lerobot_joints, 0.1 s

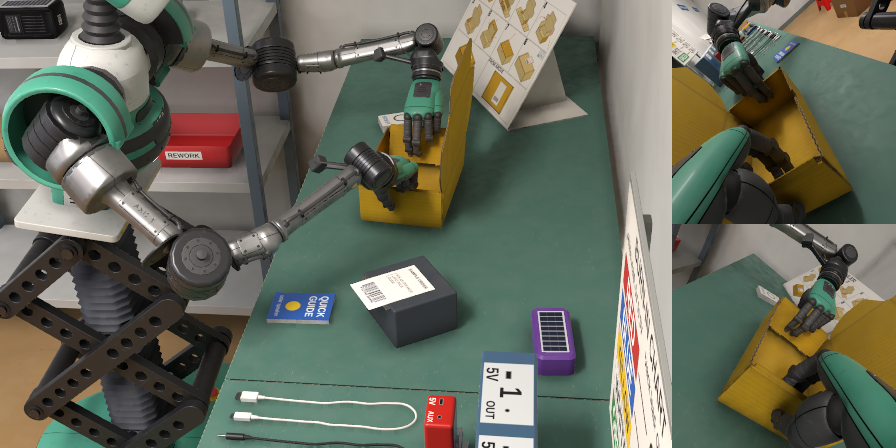R joints 57 24 -52 88 78 -58 -37, 537 49 50, 7 25 -97, 21 94 26, 4, tips 15 40 123, 24 59 125, 6 60 124, -10 43 57, -22 42 51. L joints 60 34 -25 59 85 -101 -86, 569 267 51, -2 -10 -100, 9 99 -10, 29, tips 16 -21 125, 23 -64 124, 6 -65 125, -11 -48 62, -22 -42 51. Torso joints 202. Base. Camera 708 -1508 982, -15 84 -53, 99 13 -8
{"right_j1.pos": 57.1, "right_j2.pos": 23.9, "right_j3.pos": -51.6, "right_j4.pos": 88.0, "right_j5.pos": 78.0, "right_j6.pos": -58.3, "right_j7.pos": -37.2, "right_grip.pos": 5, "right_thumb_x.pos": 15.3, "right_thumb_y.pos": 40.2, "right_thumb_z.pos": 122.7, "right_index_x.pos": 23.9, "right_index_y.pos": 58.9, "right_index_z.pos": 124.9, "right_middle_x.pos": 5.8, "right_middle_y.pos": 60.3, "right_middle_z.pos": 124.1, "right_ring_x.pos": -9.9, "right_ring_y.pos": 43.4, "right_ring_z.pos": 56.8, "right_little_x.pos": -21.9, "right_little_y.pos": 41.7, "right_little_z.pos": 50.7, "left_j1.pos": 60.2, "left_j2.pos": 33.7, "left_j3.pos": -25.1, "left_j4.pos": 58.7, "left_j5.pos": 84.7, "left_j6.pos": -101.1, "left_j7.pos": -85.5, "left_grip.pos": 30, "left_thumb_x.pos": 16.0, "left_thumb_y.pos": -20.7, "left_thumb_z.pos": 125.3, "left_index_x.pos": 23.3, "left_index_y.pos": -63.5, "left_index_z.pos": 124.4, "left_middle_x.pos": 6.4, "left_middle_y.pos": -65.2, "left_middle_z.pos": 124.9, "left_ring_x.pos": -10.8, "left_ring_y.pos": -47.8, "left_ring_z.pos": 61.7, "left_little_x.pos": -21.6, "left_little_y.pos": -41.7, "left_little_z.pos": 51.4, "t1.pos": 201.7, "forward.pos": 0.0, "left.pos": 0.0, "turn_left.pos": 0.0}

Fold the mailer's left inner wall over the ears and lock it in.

{"right_j1.pos": 56.7, "right_j2.pos": 24.3, "right_j3.pos": -51.6, "right_j4.pos": 87.8, "right_j5.pos": 78.1, "right_j6.pos": -58.5, "right_j7.pos": -37.4, "right_grip.pos": 0, "right_thumb_x.pos": 17.3, "right_thumb_y.pos": 54.2, "right_thumb_z.pos": 116.7, "right_index_x.pos": 21.5, "right_index_y.pos": 46.0, "right_index_z.pos": 120.1, "right_middle_x.pos": 5.4, "right_middle_y.pos": 47.4, "right_middle_z.pos": 118.6, "right_ring_x.pos": -9.9, "right_ring_y.pos": 43.0, "right_ring_z.pos": 56.9, "right_little_x.pos": -21.2, "right_little_y.pos": 41.0, "right_little_z.pos": 51.6, "left_j1.pos": 60.5, "left_j2.pos": 32.5, "left_j3.pos": -20.8, "left_j4.pos": 50.4, "left_j5.pos": 90.2, "left_j6.pos": -102.4, "left_j7.pos": -90.4, "left_grip.pos": 5, "left_thumb_x.pos": 17.5, "left_thumb_y.pos": -43.2, "left_thumb_z.pos": 119.8, "left_index_x.pos": 23.4, "left_index_y.pos": -62.6, "left_index_z.pos": 124.3, "left_middle_x.pos": 6.4, "left_middle_y.pos": -64.7, "left_middle_z.pos": 123.9, "left_ring_x.pos": -10.6, "left_ring_y.pos": -45.2, "left_ring_z.pos": 59.9, "left_little_x.pos": -21.6, "left_little_y.pos": -41.7, "left_little_z.pos": 50.4, "t1.pos": 201.6, "forward.pos": 0.0, "left.pos": 0.1, "turn_left.pos": 0.0}
